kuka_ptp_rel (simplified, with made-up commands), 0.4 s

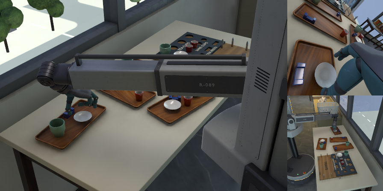R joints -44 83 280 -27 -108 131, 610 413 886, 1 0 -100, 1 -100 0, 86, tips 15 -3 122, 24 98 121, 6 98 123, -9 32 79, -18 32 70. Torso joints 680. Base. Camera -565 811 1755, 72 -42 -56, -51 -86 -2

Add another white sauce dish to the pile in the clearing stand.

PTP_REL {A1 -0.02, A2 -1.68, A3 4.9, A4 0.24, A5 1.49, A6 0.82}
GRIP(71.8)
SET_thumb({thumb_x 0.1, thumb_y 7.1, thumb_z 0.1})
SET_index({index_x 0.0, index_y -9.4, index_z 2.3})
SET_middle({middle_x 0.0, middle_y -7.3, middle_z 0.0})
